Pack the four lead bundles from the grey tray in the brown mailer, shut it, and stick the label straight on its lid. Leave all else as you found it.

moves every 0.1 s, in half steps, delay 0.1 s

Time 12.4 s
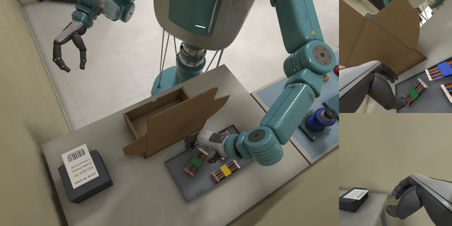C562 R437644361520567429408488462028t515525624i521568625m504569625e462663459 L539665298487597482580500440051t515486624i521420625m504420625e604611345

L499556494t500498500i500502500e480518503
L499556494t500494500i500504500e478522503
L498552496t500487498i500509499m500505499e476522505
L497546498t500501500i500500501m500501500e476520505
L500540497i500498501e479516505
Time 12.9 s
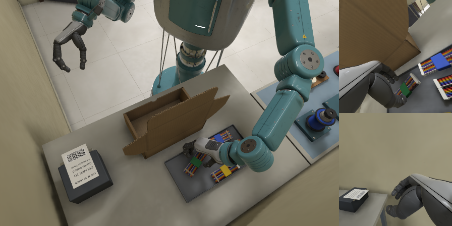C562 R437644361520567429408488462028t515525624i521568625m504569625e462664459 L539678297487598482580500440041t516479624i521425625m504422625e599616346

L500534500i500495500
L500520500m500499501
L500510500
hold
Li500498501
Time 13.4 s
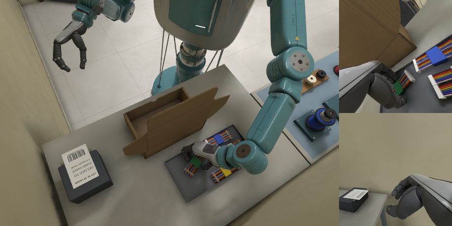C562 R437644361520567429408488462028t515525624i521568625m504569625e462663459 L538684297486597482580501440045t515483624i521424625m504422625e595618347

hold
L501506498498500499500t500494500i500504501m500506500
L501502498t500489501i501509501m500511500
L501502498t500496500i500502500m500501499
Lt500489498i500509498m500503499
Lt501480494i499513496m500506497
Lt502475493i500517496m500509498
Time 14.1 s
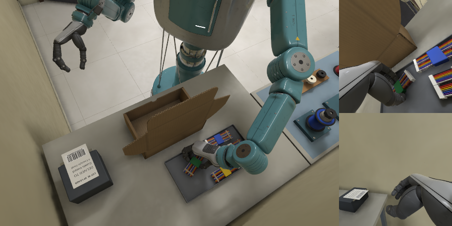C562 R437644361520567429408488462028t515525624i521568625m504569625e462664459 L538683297486597482580501440034t515477624i521428625m504427625e596618346

Lt502478493
Lt502477493i500517496m500509498
hold
L503498500
L504478501
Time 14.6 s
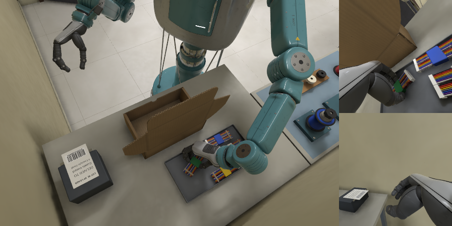C562 R437644361520567429408488462028t515525624i521568625m504569625e462663459 L538683297486597482580500440030t515474624i521429625m504429625e596618346

L509454504502498501500t502480494i499515497m500508498
L525426513505490504500t502484495i499512497m500506498
R500500500 L541412525508482506500t502484496
L553406532510476507500t502482495
L557408537511474508500t502479494i500514496m501507498e611460525
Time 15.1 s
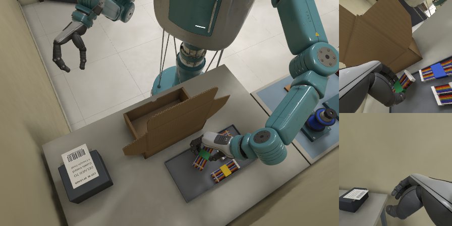C562 R437644361520567429408488462028t515525624i521568625m504569625e462663459 L544668300485598484585504448031t516475624i521430625m504429625e610613347

L558408540512472507500t502477493i500515496e602454530
L557410544512472507500t502476493i500516496m500508498
L552410548512472507500
L547412554512472507500t502476492m500508497
L537412562510472503500
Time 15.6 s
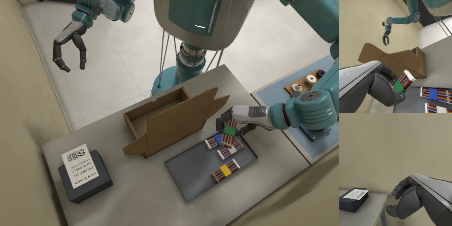C562 R437644361520567429408488462028t515525624i521568625m504569625e462663459 L559644312483598489595514472030t516475624i521430625m504429625e637603356

L525418571509472502500
L502430581506474499500
L479444589502476494500
L452464592497478490500
L430486588496480489500
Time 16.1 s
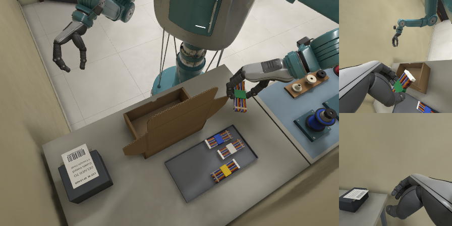C562 R437644361520567429408488462028t515525624i521568625m504569625e462663459 L560626332487599489599512496030t516475624i521430625m504429625e651595367

L414512573493478490500
L408534554493474490500e423504436
L407554528493470492500e405512433
L409566505495466494500e395522437
L417578484496464495500e394534449
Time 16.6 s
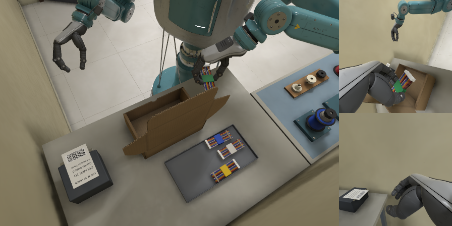C562 R437644361520567429408488462028t515525624i521568625m504569625e462664459 L538633346500598481598503518030t516475624i521430625m504429625e636596355

L425584470496462495500e401542462
L436588463498464496500e409546475
L444586464498468496500e423546486
L465576474498478499500e449542495
L483560485498488499500e477532501
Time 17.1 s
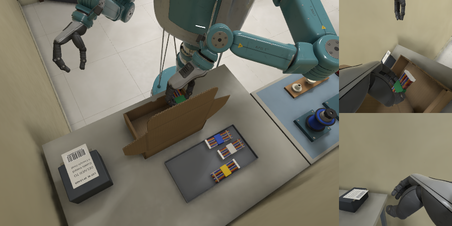C562 R437644361520567429408488462028t515525624i521568625m504569625e462663459 L521654338510598480589500546030t516475624i521430625m504429625e612606345

L499534492500494500500
L501512496t501483496i499512497m500506498
Lt501484496i499511497
hold
hold
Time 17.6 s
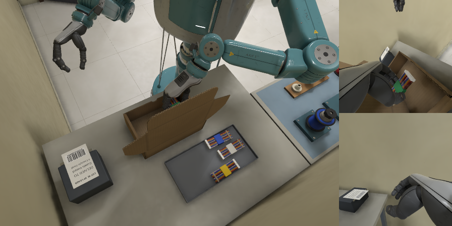C562 R437644361520567429408488462028t515525624i521568625m504569625e462663459 L520660337511597481587500550031t515475624i521430625m504429625e608611346

hold
L503520500
L502544497
L504568495
L502580497
L504576498
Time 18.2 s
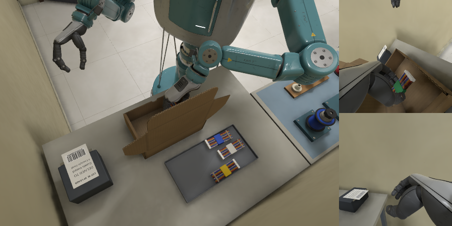C562 R437644361520567429408488462028t515525624i521568625m504569625e462663459 L520668336511597481587500550031t515475624i520430625m504429625e609615347

L502562497
L501546498e496516505
L500534500t500487497i500508498m500504499
L500518500t500496499i500503499m500501499
Lt500501500i500499500m500499500
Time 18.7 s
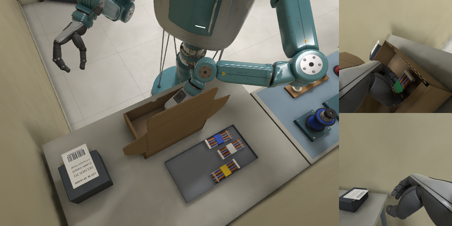C562 R437644361520567429408488462028t515525624i521568625m504569625e462664459 L521683336511597481587500550031t515476624i521430625m504429625e609621349

Lt500501500i500499500m500499500
Lt500502500i500498500m500498500
Lt500502500i500498500m500497500
Lt500506500i500494500m500495500
Li500495500
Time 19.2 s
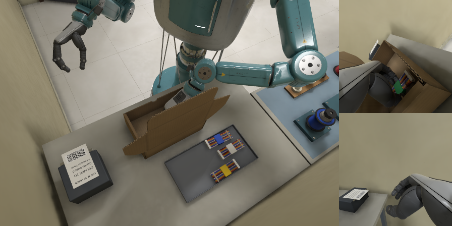C562 R437644361520567429408488462028t515525624i521568625m504569625e462663459 L521684336511597481587500550036t515478624i521427625m504427625e609622349

Li500497500
hold
hold
hold
L500492500
L500482500
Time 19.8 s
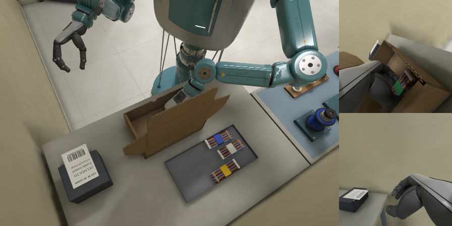C562 R437644361520567429408488462028t515525624i521568625m504569625e462663459 L521683336511597481587500550046t515483624i521423625m504423625e609622349

L500468500
L498454499
L498442499
L502434501498502499500t500503500i500497500m500497500
L514432505498510499500
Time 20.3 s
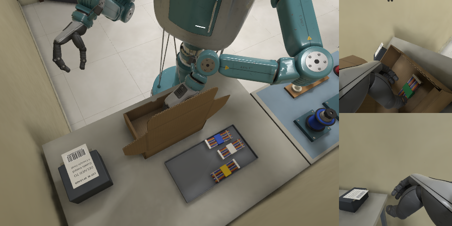C562 R437644361520567429408488462028t515525624i521568625m504569625e462663459 L521672336511597480587500549046t515484624i521423625m504423625e609618348

L526434509500520500500e540454497
L538448516503530500500
L546462519503536500500
L550472520500538500500
L550476520500538500500
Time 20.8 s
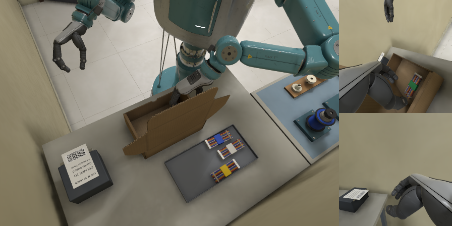C562 R437644361520567429408488462028t515525624i521568625m504569625e462664459 L529659340506597479596500528051t515486624i521420625m504420625e620608348

L551478518502540501500
L555482516503540500500
L558484513501540498500
L559486511500540500500
L560490509499540502500
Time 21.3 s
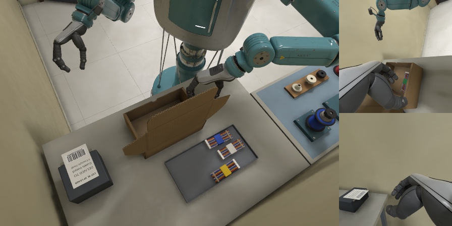C562 R437644361520567429408488462028t515525624i521568625m504569625e462664459 L543653344498598478600500493051t515486624i521420625m504420625e638601356

L562492506499538502500
L569496501499538502500
L575502493499540502500
L580512482498540503500
L581520468496540502500
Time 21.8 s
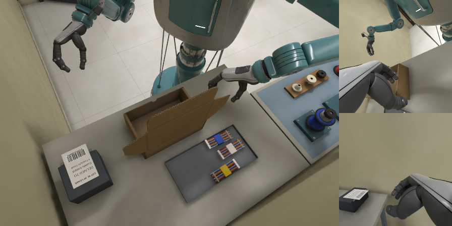C562 R437644361520567429408488462028t515525624i521568625m504569625e462664459 L561652344488597479591502459051t515486624i521420625m504420625e651598367

L576528447493540502500
L565532429492540504500
L546534414492540504500
L527532403493540502500e446520445
L507530396493538502500e424522431
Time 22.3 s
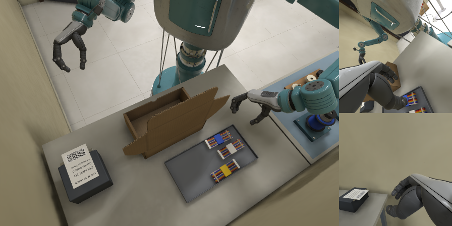C562 R437644361520567429408488462028t515525624i521568625m504569625e462664459 L577660327477595480571502430051t515486624i521420625m504420625e652600368

L494524396492536501500e409522428
L487518416493530500500e410518436
L488512439496522499500
L492506467496512499500
hold
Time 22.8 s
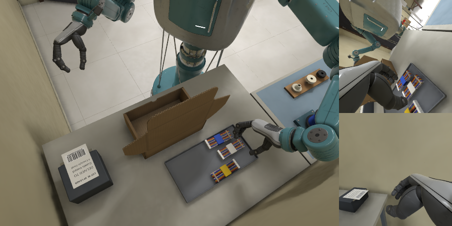C562 R437644361520567429408488462028t515525624i521568625m504569625e462663459 L575665306470594483551501414051t515486624i521420625m504420625e632605353

hold
hold
hold
L494514498498502499500t500498500
L491530496495502496500t501492500i500504500m500502500
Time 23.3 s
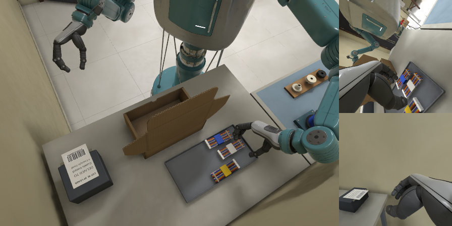C562 R437644361520567429408488462028t515525624i521568625m504569625e462663459 L575665306471594482550499413051t515486624i521420625m504420625e630605352

L488542496494502495500t500498500i500502500
L489544494494502495500t500495500i500503500
L492542497495500496500t500502500i501500500m500501500
L494538498497500498500
L497532498
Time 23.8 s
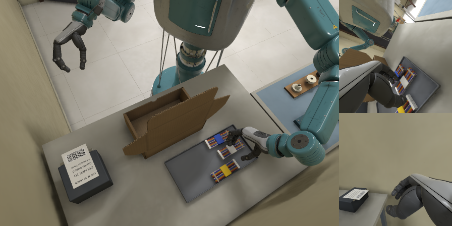C562 R437644361520567429408488462028t515525624i521568625m504569625e462663459 L573675304473594478549494413044t515482624i521423625m504422625e626609351

L497526498t500501500
L498516499
L501506498
L505506494
L508504486
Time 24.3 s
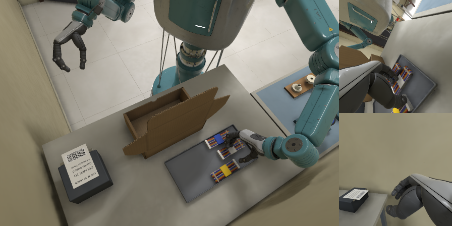C562 R437644361520567429408488462028t515525624i521568625m504569625e462663459 L572679304473594478548494413046t515483624i521423625m504422625e624611350

L510504483i500501501
L510504483
L507498488
L502494497i500503500
L494494518502500501500
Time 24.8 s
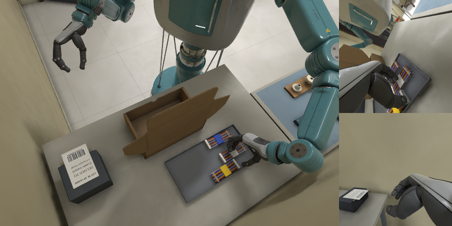C562 R437644361520567429408488462028t515525624i521568625m504569625e462663459 L574679301474594478549494413046t515483624i521422626m504422625e622611349

L490496537505500504500
L492510531506500505500
L496524512509500504500
L498528499i500499499e479510495
L500520497
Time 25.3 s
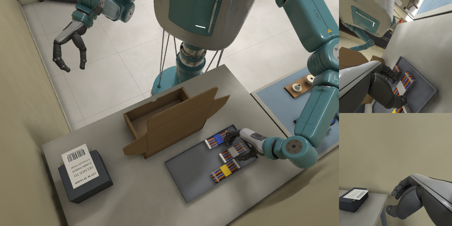C562 R437644361520567429408488462028t515525624i521568625m504569625e462663459 L572681306471594483549500413046t515483624i521423626m504422625e624613351

L500510500i500499500
hold
hold
Lt500498500i500502500m500502500
Lt500492500i500507500m500508500
Lt500496500i500505500m500505500
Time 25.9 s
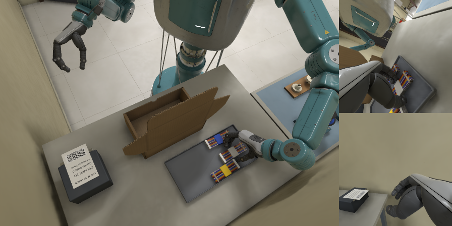C562 R437644361520567429408488462028t515525624i521568625m504569625e462664459 L572683306471594484549500413044t515483624i521424625m504423625e623613350

Lt500493499i500505499m500501500
Lt501485497i500510498m500503499
Lt502476493i500516496m500507498
Lt502477493i500517496
Lt502478493i500518496m500508498
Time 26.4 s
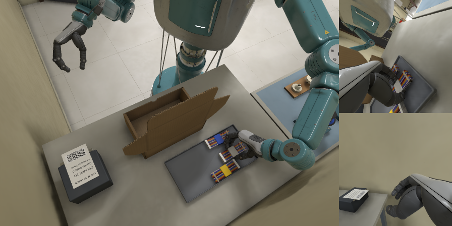C562 R437644361520567429408488462028t515525624i521568625m504569625e462664459 L572683306471594484549500413031t516474623i521429625m504428625e623613350

hold
hold
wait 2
L502482501500498500500
L500456503500496500500
L497426510498486499500t502481495i499515496
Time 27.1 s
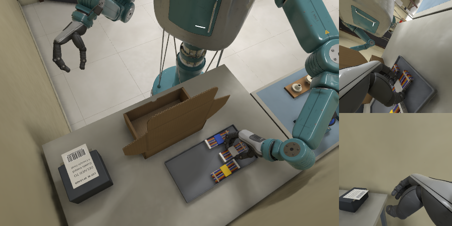C562 R437644361520567429408488462028t515525624i521568625m504569625e462664459 L572682306471594484549500413030t516474624i521429625m504428625e623613350

L496408522498476496500t501485496i499512497m501505499
L493400530499468494500
L492402534501466496500e561452532
L491404536500464497500t501482495i500514496e553456532
L490408537500464497500t502480494i500515496m500507498e545464530
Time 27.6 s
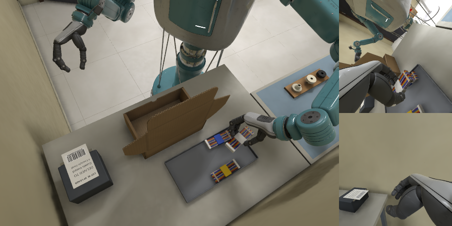C562 R437644361520567429408488462028t515525624i521568625m504569625e462663459 L571660312478595477567497425031t515475624i521429625m504428625e638602356

L486412539501464496500t502481495i500514496m500506498
L483414540501464496500t502480494i499515496m500507498
L480420545500464497500t502477493i499517495
L474424548500464497500
L467432555502462497500m500507498
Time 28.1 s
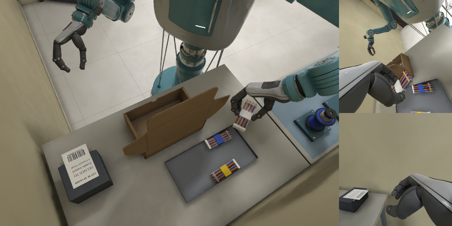C562 R437644361520567429408488462028t515525624i521568625m504569625e462663459 L568637322491595470587493451030t515475624i521430625m504429625e648594364

L456442560502462497500t503477493
L443458567503462500500
L431478571502464501500
L421502564503464502500e456484462
L416524553502462504500e439484455
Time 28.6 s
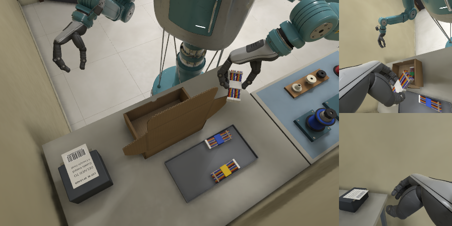C562 R437644361520567429408488462028t515525624i521568625m504569625e462663459 L556624338503595469598492482030t516475624i521430625m504429625e645591362

L419542532500462503500
L425552514498462503500
L431560499496464505500
L436564490496464505500
L440570481495462504500
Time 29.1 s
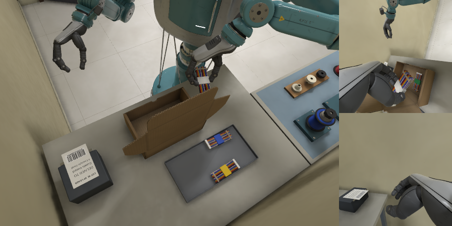C562 R437644361520567429408488462028t515525624i521568625m504569625e462663459 L536634345510595470599494515030t516475624i521430625m504429625e626590349

L445572474495462504500
L449576472494464505500
L454578471495468504500
L468570479496478502500e451538496
L486554489497488500500
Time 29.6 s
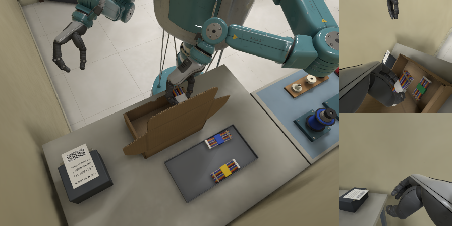C562 R437644361520567429408488462028t515525624i521568625m504569625e462663459 L522653339516594471589498545030t516475624i521430625m504429625e606601344

L498530496
Lt502484496i499512497m500505499
L501502498t502485496
hold
Lm500504498
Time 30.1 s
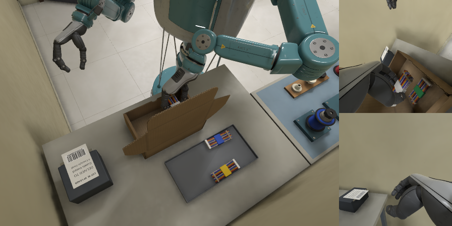C562 R437644361520567429408488462028t515525624i521568625m504569625e462663459 L520660338518594470587499549031t516475624i521430625m504429625e603604344

hold
L500504500
L501518498
L502536497
L505556494500500503500
